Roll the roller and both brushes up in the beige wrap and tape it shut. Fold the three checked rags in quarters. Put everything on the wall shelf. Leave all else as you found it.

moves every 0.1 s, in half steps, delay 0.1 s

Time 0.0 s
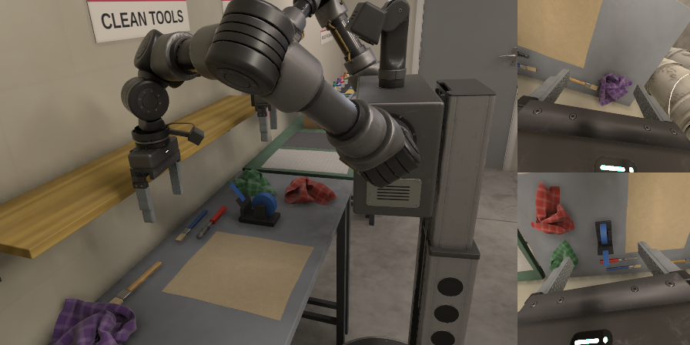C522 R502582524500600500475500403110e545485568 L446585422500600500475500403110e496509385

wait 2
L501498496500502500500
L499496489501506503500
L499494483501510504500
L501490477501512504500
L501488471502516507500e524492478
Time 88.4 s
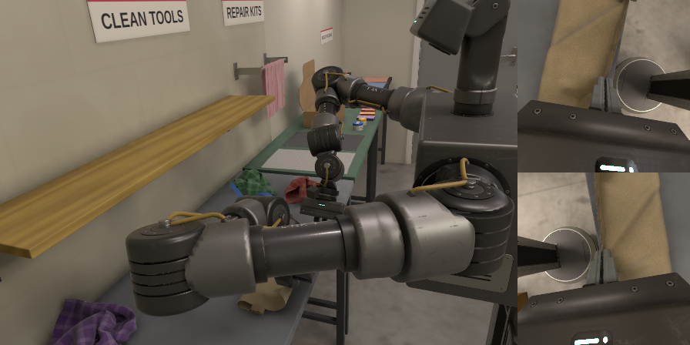C522 R527648466476586455407494537002e551557551 L510647433514586548593506463002e467570350

Le499506502
R502502501
hold
hold
hold
R500504500 L500504500
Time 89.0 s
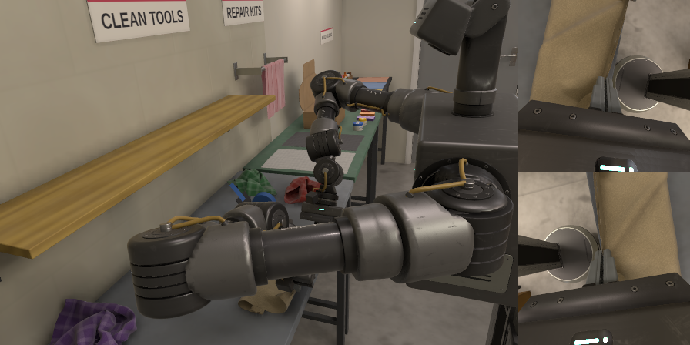C522 R527650465477586455407495537002e551559551 L511649433515587548593504463002e467571350

R499510502 L500510500
R497514501 L498516499
R497514503500502500522 L498518499501498503522
R497510501e494500494
Re494494494
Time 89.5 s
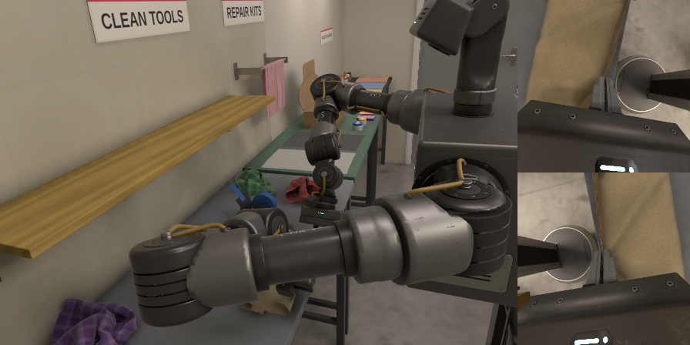C522 R527653466477587455407495538015e550561551 L510653433514587548593506463011e467574350

L500500500
hold
hold
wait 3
R502498501 L501498498
R502496501501500498503 L501496498500500500503
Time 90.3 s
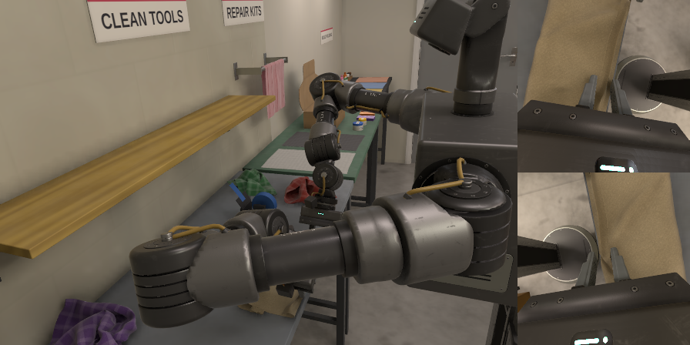C522 R527653466477586455407495538024e550560551 L510653433514587548593506463024e467574350

R502488501503500499500 L501488498499500504500
R502478501504500499500 L500478494499500508504
R504472501507500498500 L502472494499500508500
R506472502508500496504 L502472494499500508503
R502472501505500497500 L498472493499500510500
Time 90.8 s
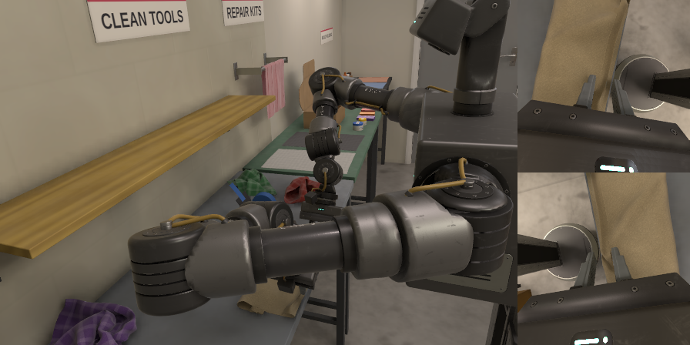C522 R528648466478589459407495537032e548552548 L511648432509587548593510463031e467568352

R497476503505500497506 L496474492499500510504
R485484506505500497500 L494480500499500510500
R475492506506500496506 L489486503499500510504
R472496508 L486490504499498508500
R472498508503500497506 L485490501499498508504
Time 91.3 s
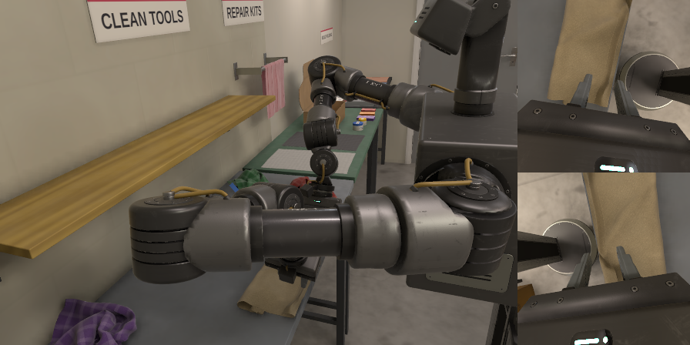C522 R524643467481591463407496537043e547546545 L509642431501588547591518464039e467561356

R472498508503500497500 L487490502501500509500
R472496508505500497506 L486488504501500509504
R470496507505500497500 L485490501501498509500
R470496507504500495506 L485490501501498509504
R472496508504502495500 L487490502499500508500
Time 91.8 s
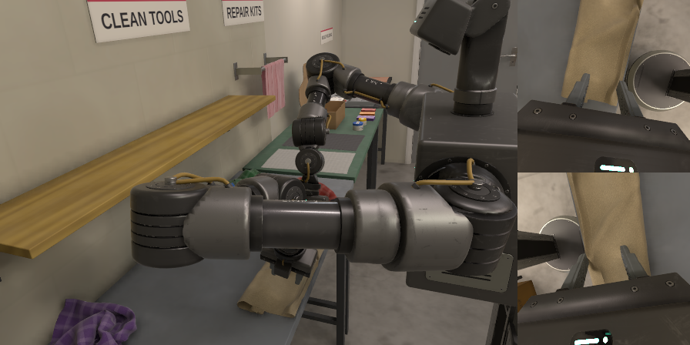C522 R516643469484593466407498537061e545544542 L505639431493588548590526465051e467557358

R472496510505502497505 L486488504499500510504
R474498508505500497500e490488484 L486488504501500511500
R472498508503500497506e490488484 L486490504501498509504
R470496507503500497500 L485490501499498508500
R472496508503500497503 L485490501499500508500
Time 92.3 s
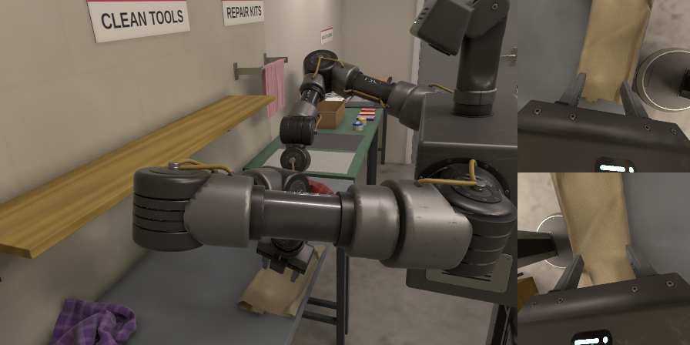C522 R509642472487594470407500538072e542541538 L501637432486587548588533466059e468553361

R479498506503500497500 L489492503500500506500
R488498505 L493494502501500504500
R495498503 L497496501
hold
R500500500
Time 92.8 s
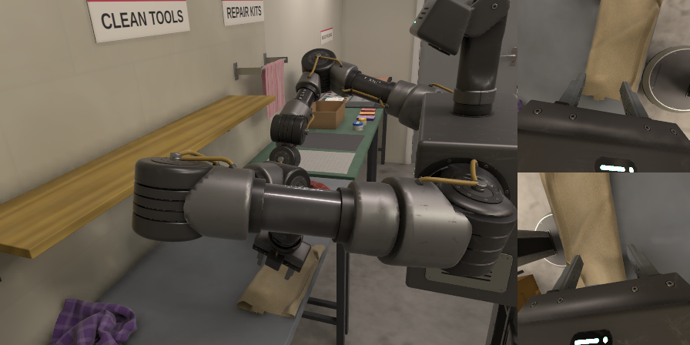C522 R505641473489595471407500538075e541541536 L499635433482586548586537465059e468551362

hold
R500502500
R499506497
R497512497
R495522496
R493530496
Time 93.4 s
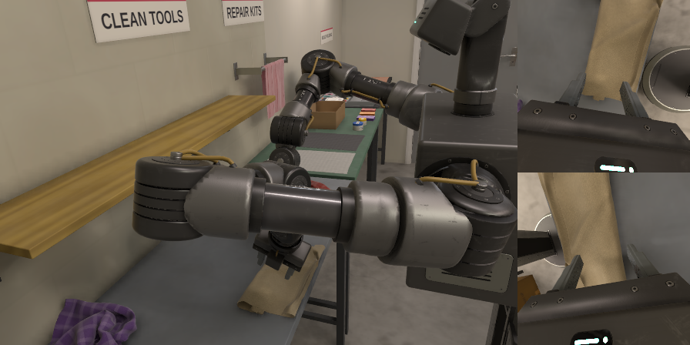C522 R504643472489595471407500538075e540543536 L499635433482586548586537465059e468551362

R494534494
R493532496501500503497
R497532497
R499532497
R500526500
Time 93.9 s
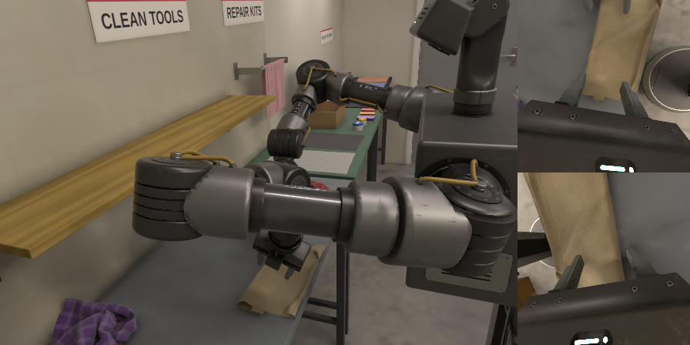C522 R503652471488595472407499537072e537550534 L499635433482586548586537465059e468551362

R499518502
hold
hold
hold
hold
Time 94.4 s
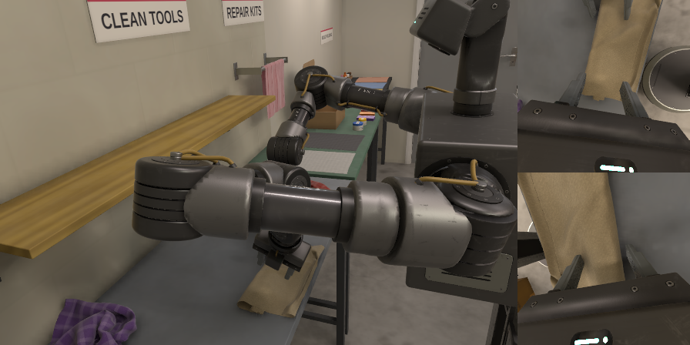C522 R502655471488595472407499538072e536552534 L499635433482586548586537465059e468551362

R500500500500500500496
hold
R501500498
R501500498500500500496
hold
hold
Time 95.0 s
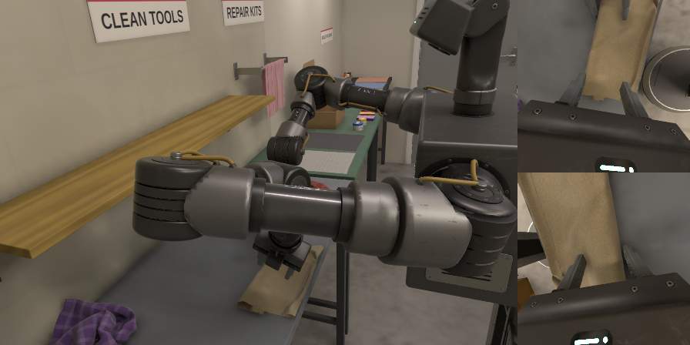C522 R502655471488595472407499538064e536552534 L499635433482586548586537465059e468551362

R500500500500500500496
hold
R500500500500500500496
hold
R502500501500500500496
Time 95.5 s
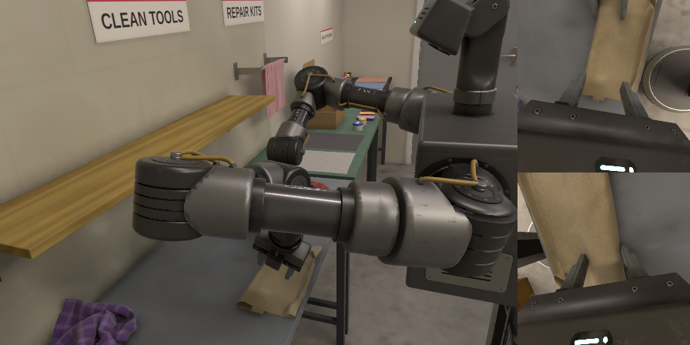C522 R502656471488595472407499538056e536552534 L499635433482586548586537465059e468551362

hold
hold
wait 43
R500498500500500500496
hold
hold
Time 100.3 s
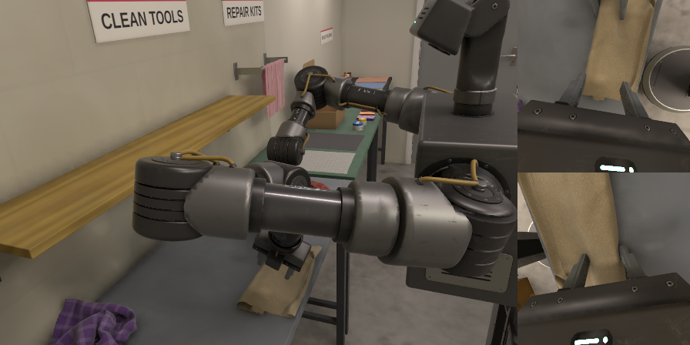C522 R502655471488595472407499538048e536552534 L499635433482586548586537465059e468551362

R500500500500500500496
hold
R500500500500500500497
hold
hold
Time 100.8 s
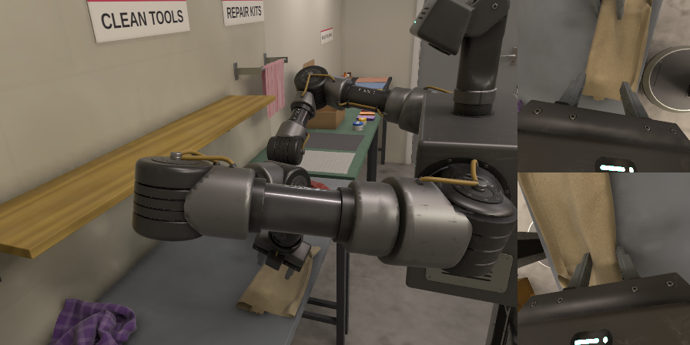C522 R502655471488595472407499538042e536552534 L499635433482586548586537465059e468551362

R500500500500500500496
hold
R500500500500500500496
hold
R503502499499500497496
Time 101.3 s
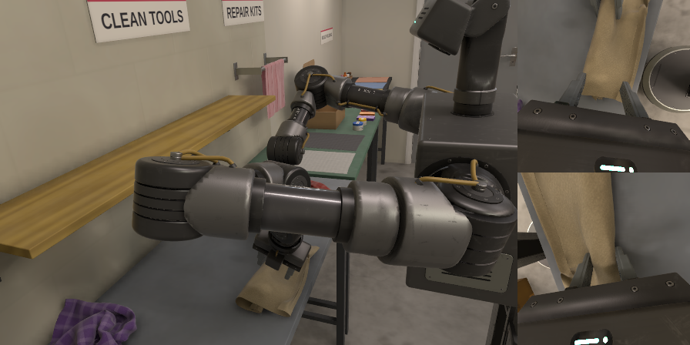C522 R502655471487595472407499538037e536552534 L499635433482586548586537465059e468551362

hold
hold
R503502499500500500506
hold
hold
hold
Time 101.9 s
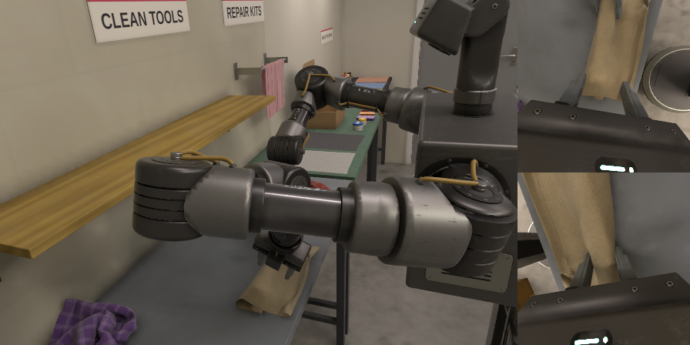C522 R502655471488595472407499538036e536552535 L499635433482586548586537465059e468551362

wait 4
R503500499499498496500 L497500501501498504500e502490513
R503496499498498493500 L494502504502498507500e503490522
R503490499495500488506 L493502508501500511500
R502486501493500483506 L490504511502500513497
R500484500493500483500 L490502511502498513500
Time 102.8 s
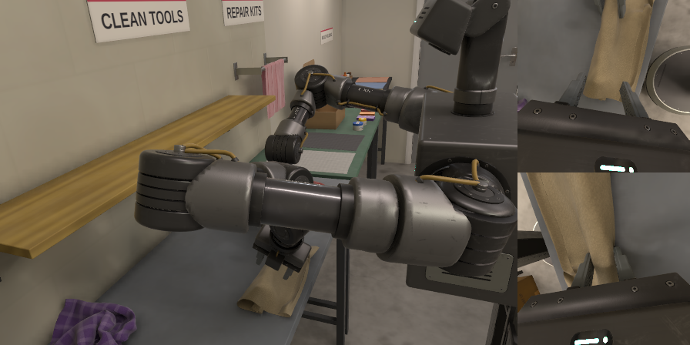C522 R503654471494595469407506537033e536551534 L497635434476584548584543466059e469550368

R500486500493500483506 L493502508501498509500
R503488499493500483506 L494500504502500507500
R503490497494500481500 L494502504502500507500
R503490499494500481506 L497502503502498507500
R500490500493500483500e493498489 L499504504500498506500
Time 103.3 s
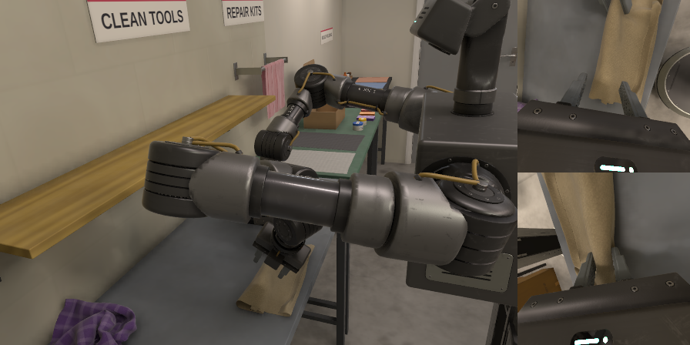C522 R503650471510593463410524536026e535551533 L495636436469581550580550468056e470549375

R503490499491500482506 L501504504500500506500
R503490499493500483500 L501504503502500507500
R501492498493500483500 L500504500500498506500
R501494498493500483500 L499502502501498504500
R502496501493500483500 L499502502501500504500
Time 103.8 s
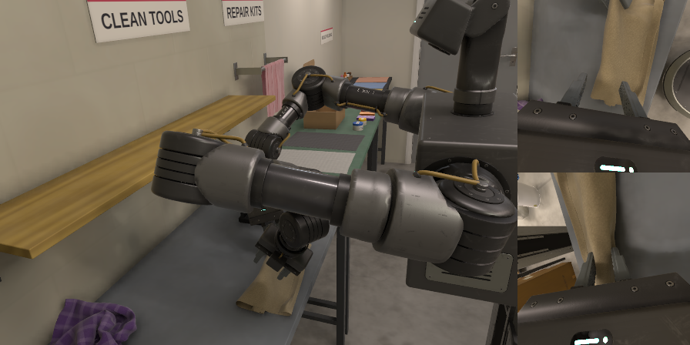C522 R503648471525587457415541534026e533553530 L495637437464579550578555469056e472548383

R502496501493500483500
R503496499493500483500 L500502500501500503500
R501496498493500483500 L499502502501498504500
R501496498491500482500 L501504503
R502496501493500483500 L501502503501500504500
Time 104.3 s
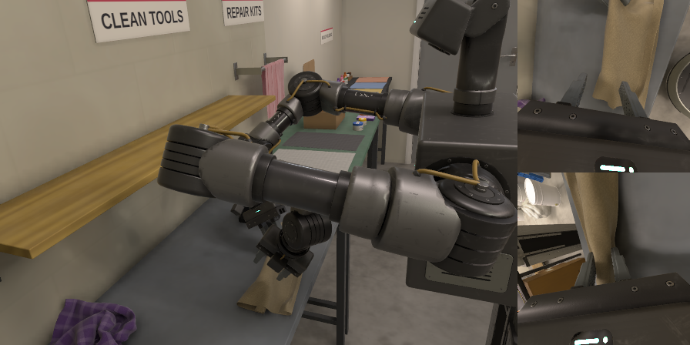C522 R504647470539578452424557531026e530556525 L495638437461577550576557470056e473548388

R502496501493500483500 L499502502
R503496499493500483500 L500502500501500504500e514486528
R501496498493500483500 Le519482533
R503494499493500483500 L501502503501500504500
R502496501491500482500
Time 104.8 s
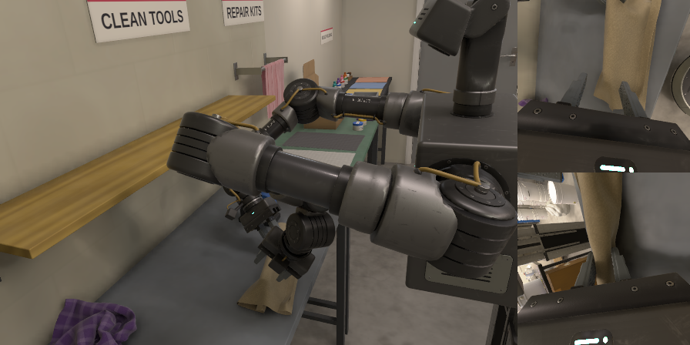C522 R504646471551568447434570527026e526560520 L495638437459576550574560470056e476546394

R501496498493500483500 L499502502501498503500
R501496498494500485500 L498502499e515488530
R502498501497500491500 L500502500499500502500e515486524
hold
hold
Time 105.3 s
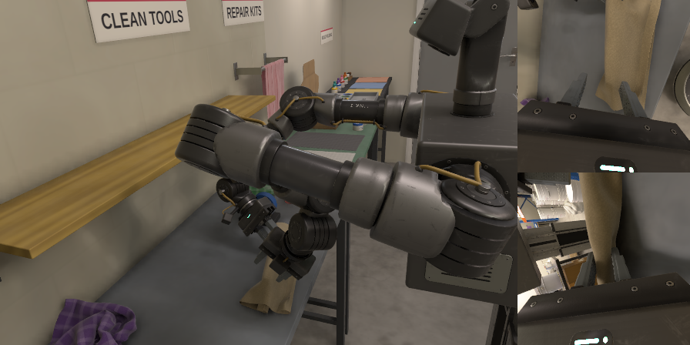C522 R504645470558559444443579523026e524563515 L495639438457575551573562471056e479544400

hold
R499498497
hold
hold
R502500501498500499500
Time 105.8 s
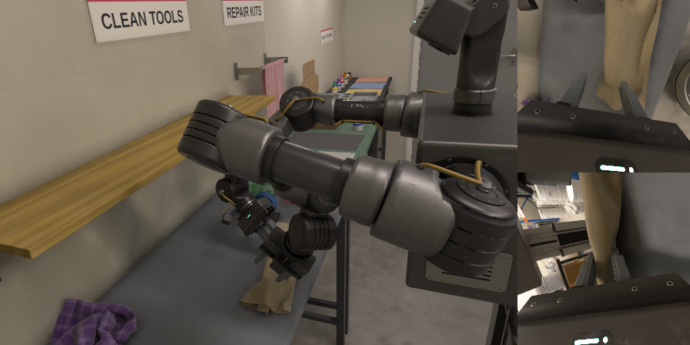C522 R504645470558559444443579523026e524563515 L495639438457575550573562471056e479544399

hold
hold
hold
R500498500
hold
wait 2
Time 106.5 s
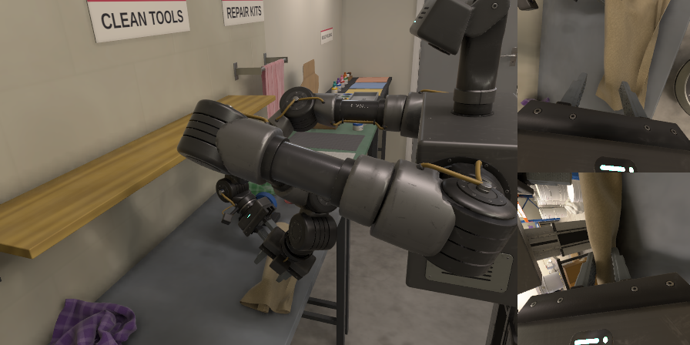C522 R504645470558558443443579523026e524563515 L495639438457575550573562471056e479544399

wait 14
R500498500498500499492
L503498499
R500498500495500503500 L503494499
R502496501491500503492 L503494499e513482513
R502496501491500503500 L504494501e524468523
R502496501491500503492 L504494501e532456525
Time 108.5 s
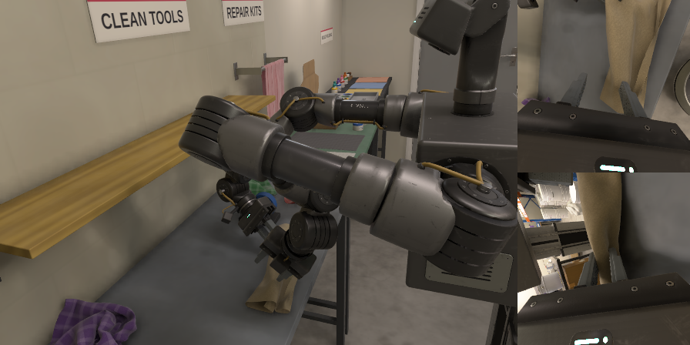C522 R504645471558556441442579519020e525564517 L495638437457575550573562471056e482540402

R500496500490500505500 L503494499e534450524
R501494498490500505500 L501492496e537452523
R501496498493500502500 L501494498500500500500e528464518
R500498500496500501500 L503496499e518480510
L500498500e508490502
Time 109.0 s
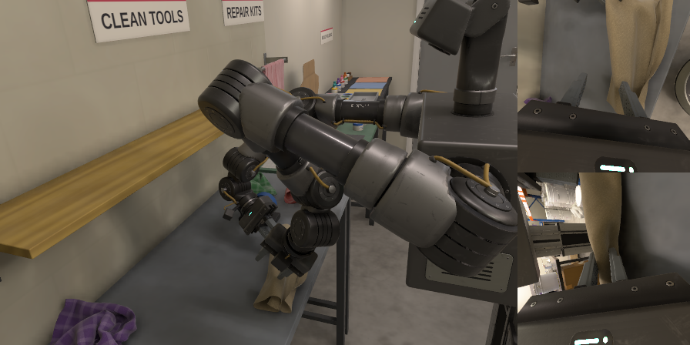C522 R504644470556554437440579513020e526565520 L496636437457575551573562471056e490529408

Le501498498
hold
hold
hold
hold
hold
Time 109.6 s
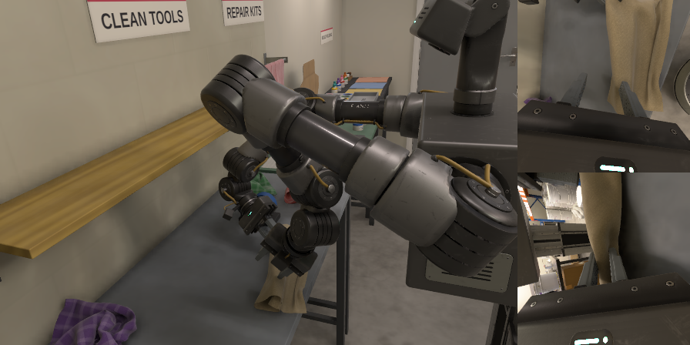C522 R504644470556553437439579513020e526565520 L496636437457575550573562471056e490529408

hold
hold
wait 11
R497500501500504500500 L500500500499500497500
R497500501503506499500 L500500500497500495500e464512455
R495500503505510497500 L498502499497500491500e455516437
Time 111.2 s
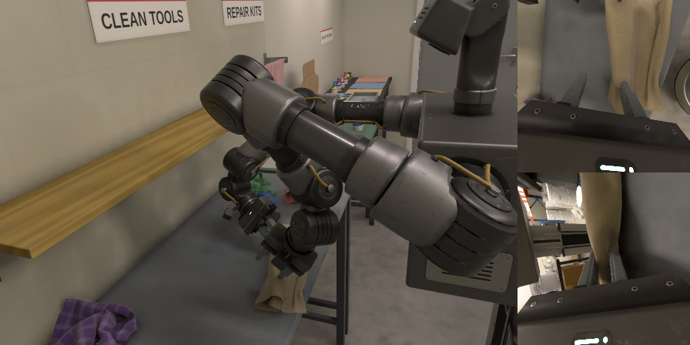C522 R504644471555554436440579514020e527565521 L496636438458576550574561471056e487530403

R491502503508514496500 L496502499495500488503
R491502503508516496500 L496500501495500488500
R492502504508514496500 L497500501495500488500
R492502506508512496500 L497502501494500485500
R492504506508512496500 L497502501494500485500
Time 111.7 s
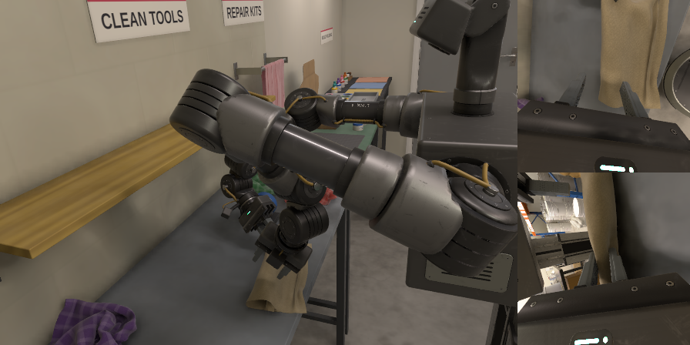C522 R502645472549556433445579526020e529566525 L495637438466582546580551468059e478532387

R491506503503506497500 L496500499495502488500
R493508502501500496500 L498500499495502488500
R493508502501496496500 L497500501495500488505
R493508502501496496500 L497500501495500488500
R493506502499496496500 L496500501495500488507
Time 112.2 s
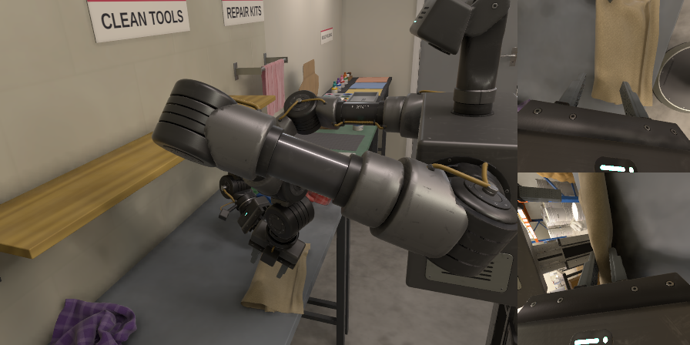C522 R500646473549556434448580530019e526568521 L494637438476587543585540466059e475533378

R495506503499496497500 L498500499495500488500
R495508503499496497500 L498500499495500488500
R495508503 L497500501495500488508
R496508501501498498500 L496500501494500485500
R497508501 L497500501493500483500
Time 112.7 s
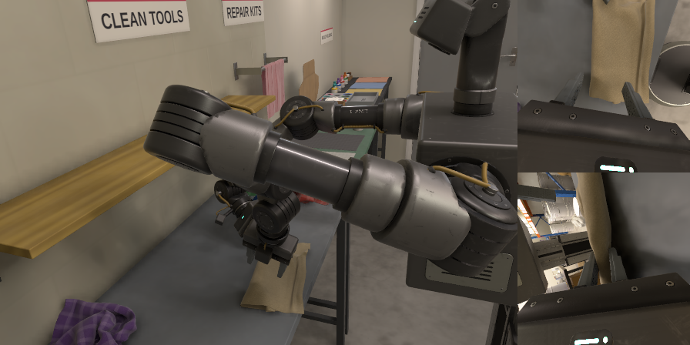C522 R498649473552555435450582528019e524570515 L493637438487591539589528464067e474533372

R497508501 L497500501493500483500
R497506503 L496500501494500485503
R497506501 L497500501497500491500
L500500500498500493500
R498502499 L500500500
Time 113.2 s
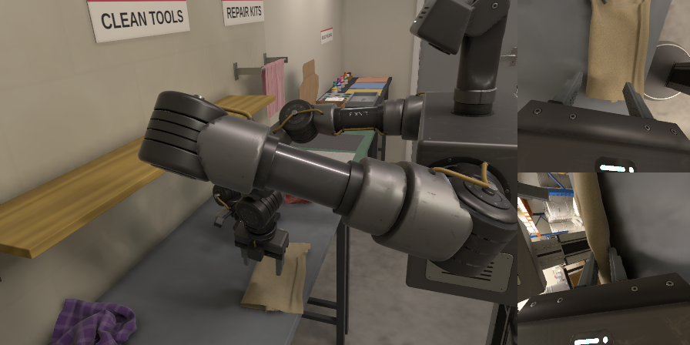C522 R497650474553554435450582527020e523572514 L492637438499594534592515463070e473534369

hold
hold
hold
hold
R502498501502500501516
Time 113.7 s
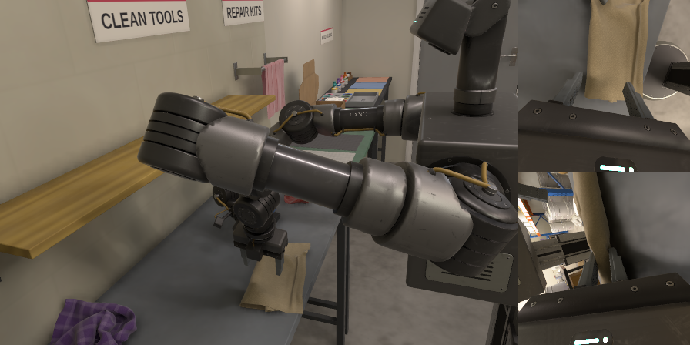C522 R497650473553554435450582527020e523572513 L492637438499594534592514463070e473534369

R503496499
R503494499
hold
hold
R500498500
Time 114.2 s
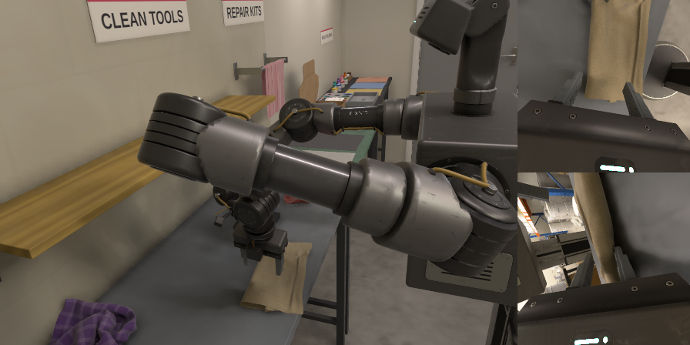C522 R497650473553555435449582528036e524571514 L492637438499594534592514463070e473534369

R497494501499498502500
R494490504501496504500
R489490507504494508500
R486490510503494509503
R484490511503492509500
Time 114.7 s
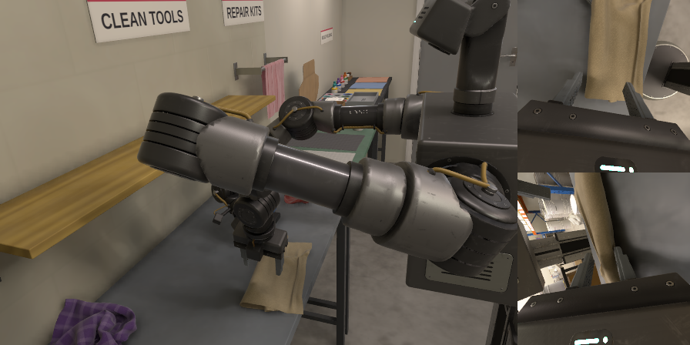C522 R496648475553558438445579527036e523568513 L492637438499594534592514463070e473534369

R484492511503492509505
R484494510505494512500
R487494508508496515504
R492494504509496518500
R497496501510498522505
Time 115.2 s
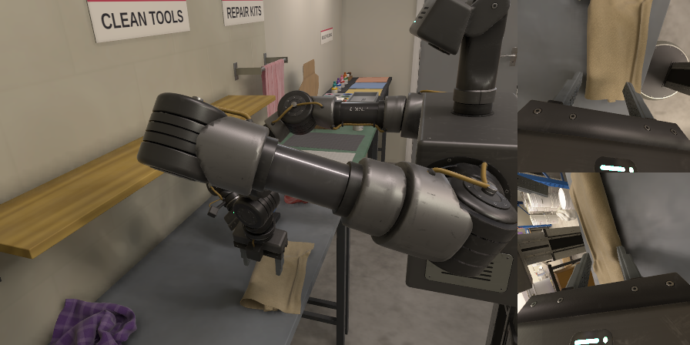C522 R492646477549567444435571527045e523562513 L492638438500594534592514463070e473534369

R499496502512498523500
R499494502512498523504
R498494499512500523500
R498494499512500523505
R498496499512498523500
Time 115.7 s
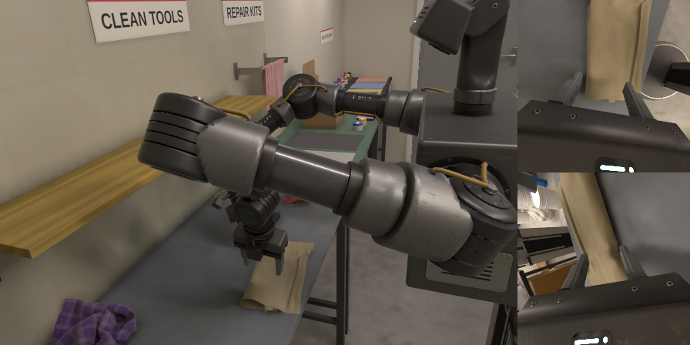C522 R491645477534581452421552533059e528552521 L492637438500594534592514463070e473534369

R498494499511498525505
R503492499510500522500
R508488496508500520504
R512488495510500516500
R512486495508500515503e517482518
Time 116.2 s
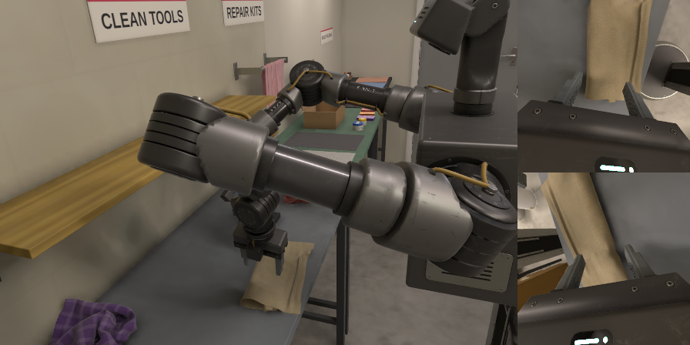C522 R492643477517590461412532536068e533545527 L492637438500594534592514463070e473534369

R515488494508498513500e515488518
R514488496508498513504e515482513
R512486495508500515500e514476509
R513486494506500515504
R515486494506500513500
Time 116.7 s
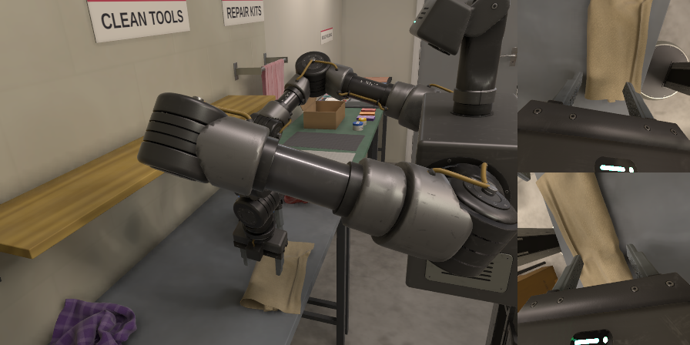C522 R495639475504595468409517537079e537540531 L492637438500594534592514463070e473534369

R515488494508500513504
R513488494508500515500
R512486495506500515500
R511488497505500510500
R507492498504500506500
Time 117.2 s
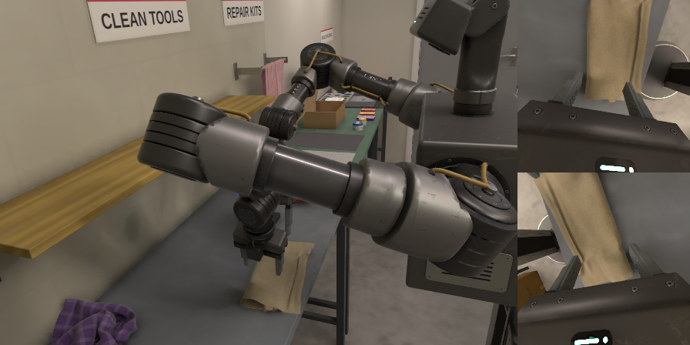C522 R499636474491596473408502538083e540535532 L492637438500594534592514463070e473534369

hold
R501500498
R500500500500500500500
hold
L501500498
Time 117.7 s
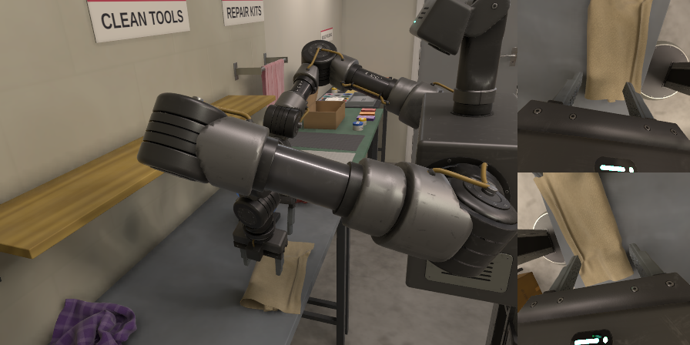C522 R499635474490596475407500538083e540535532 L492637438499594534592514463070e473534369

R503504505502498501500 L499502496498498499500
R503506511504496499492 L501506492494498498494
R506510521505496497500 L501510485490496499500
R510514528507494498492 L502512482488494498494
R510516533509492497493 L502514480488492498500
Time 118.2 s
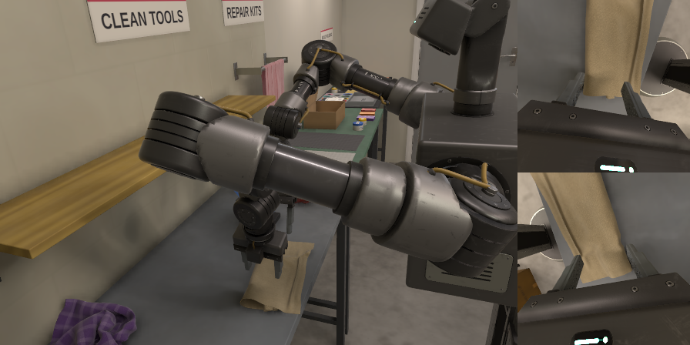C522 R501637478491597478406499535074e541535533 L492639435500596528593510465060e474534371

R510516533509492497500 L502514480488492498495e499508510
R508516532509494497493e500512506 L502514480488492498500
R508516532509494497500e502518513 L501514477487492496496
R510516533509492499493e503514511 L501514477487492496500e499510510
R510516533509492499500 L502514480486492498495e496514507
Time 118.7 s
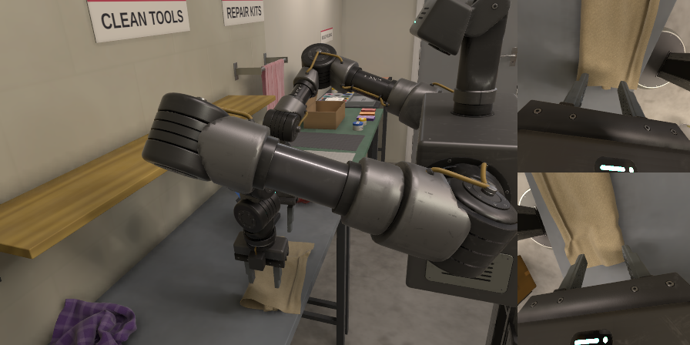C522 R503642487495599486404499528054e541538535 L493643429501599516596504472051e473536373

R509516530508494496492 L502516480488494498500
R508518526508494496500e499518508 L502518482490494499500
R505526518e496532511 L500522487492496499500
R503532511e495534509 L502528494
R501534504502500501500e491530501 L501528498
